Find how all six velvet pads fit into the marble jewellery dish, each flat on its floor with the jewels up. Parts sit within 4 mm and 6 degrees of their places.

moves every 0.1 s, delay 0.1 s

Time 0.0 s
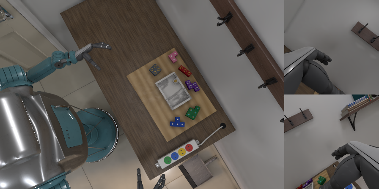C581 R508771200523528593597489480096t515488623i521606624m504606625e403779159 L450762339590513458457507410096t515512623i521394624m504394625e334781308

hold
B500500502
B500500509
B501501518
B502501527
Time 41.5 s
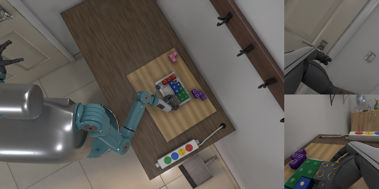C581 R545829294564566539552500415036t515511624i515581625m507545563e467796233 L330777354578513561561507421096t515512623i521394624m504394625e305795236

R503489501t500498500i500502500
R513486505500500499500t500494500i500506500m500499504
R524486509501501499500t500495500m500500506e519499512
R534490513m500500506e525498518
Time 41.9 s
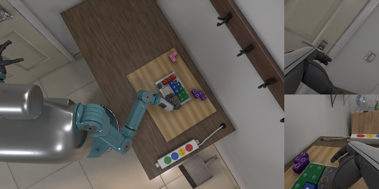C581 R549825295564566539552500415043t515507624i515586625m507544565e469795234 L330778354578513561561507421096t515512623i521394624m504394625e305795236

R540495515500502499500m500500506e527498524
R543499516500502499500m500499505e527496527
R543502516501502499500e526495528
R539504514m500500502e522494526
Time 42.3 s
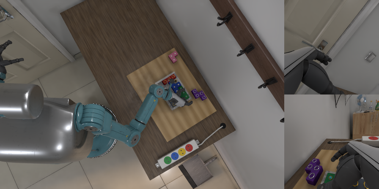C581 R566823301566565538550500413046t515505624i515588625m507543573e480794244 L330778354578513561561507421096t515512623i521394624m504394625e305795236

R532507512500501499500e517495523
R520509508e510496516
R509510504
R503506501
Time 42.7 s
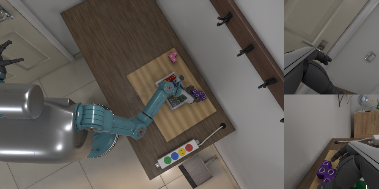C581 R578826306567564537548500413046t515505624i515588625m507544574e488792254 L330778354578513561561507421096t515512623i521394624m504394625e305795236

hold
hold
R499505500t500501500i500499500
R499509500t500505500i500495500
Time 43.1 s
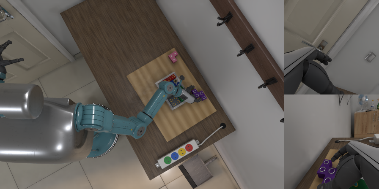C581 R578827306567564537549500413046t515505624i515588625m507544574e488792255 L330778354578513561561507421096t515512623i521394624m504394625e305795236

R500511500t500503500i500499500
R500511500t500501500
R500509500
R500506500
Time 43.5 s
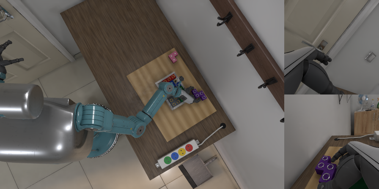C581 R578832306567564537549500413042t515508624i515586625m507544574e487793256 L330778354578513561561507421096t515512623i521394624m504394625e305795236

hold
hold
hold
Rt500505500i500495500
hold
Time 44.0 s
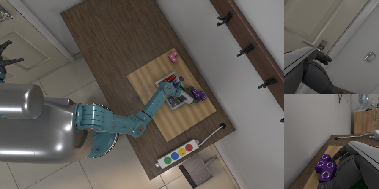C581 R578833306567564537549500413043t515507624i515586625m507544574e487793256 L330778354578513561561507421096t515512623i521394624m504394625e305795236

Rt500505500i500495500
Rt500504500i500495500
Rt500499500i500499500
Rt501504500i501495500m500500499
Rt501510499i501490499m500500497
Rt501514499i501487499
R500497500m500500497
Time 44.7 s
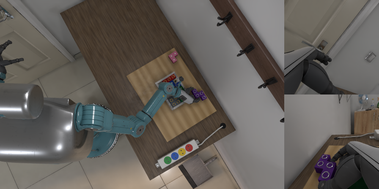C581 R578833306567564537549500413035t515512624i515580625m507544573e487793256 L330778354578513561561507421096t515512623i521394624m504394625e305795236

R500493500t500515499i501486499m500500497
R496485501i501486498m500500497
R490475502m500500497
R480472504t501514498m500500497e496501489
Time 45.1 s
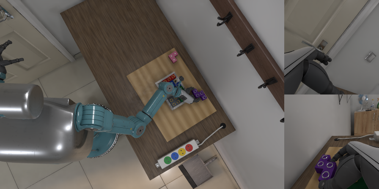C581 R578831306567564537549500413034t515513624i515580626m507544569e487793255 L330778354578513561561507421096t515512623i521394624m504394625e305795236

R467475506500499500500e491504488
R458481509m500500497e485507490
R454487510500499500500e482509493
R453491510500499500500e481509495
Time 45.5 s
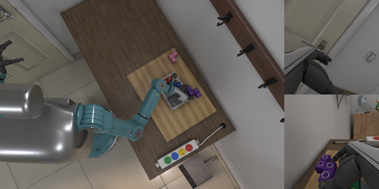C581 R565819308567564538549500413034t515513624i515580625m507544565e483795251 L330778354578513561561507421096t515512623i521394624m504394625e305795236

R452494510500498500500m500501498e480509496
R452497510e479509498
R452500510500499500500e479508500
R455504510500499500500e475509502
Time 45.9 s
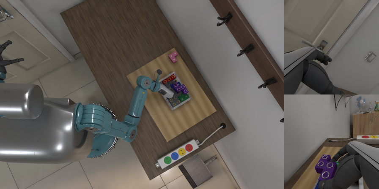C581 R545816312566564539551500414034t515513624i515580625m507545563e475798249 L330778354578513561561507421096t515512623i521394624m504394625e305795236

R461509508500499500500e474509503
R472513506500499500500
R486513503
R496510501
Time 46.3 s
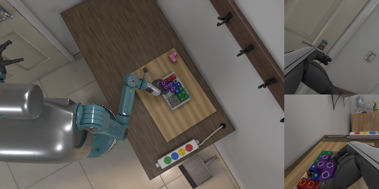C581 R529819316565564540552500415034t515513624i515580625m507545562e465802250 L330778354578513561561507421096t515512623i521394624m504394625e305795236

hold
hold
hold
R500501500501500499500
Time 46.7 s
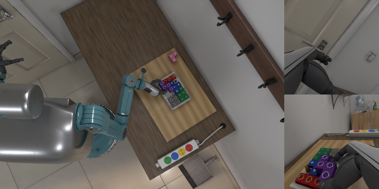C581 R527822316565564540553500415034t515513624i515580625m507545562e464802250 L330778354578513561561507421096t515512623i521394624m504394625e305795236

R500504500502499497500
R499506500502499496500
R500505500501500498500
R500504500
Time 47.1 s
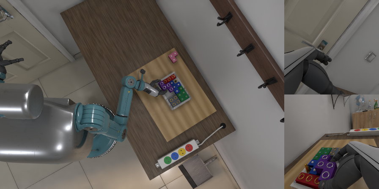C581 R527823316567561542553500415034t515513624i515580625m507545562e463802248 L330778354578513561561507421096t515512623i521394624m504394625e305795236

R500504500
R500505500
R500505500
R500505501
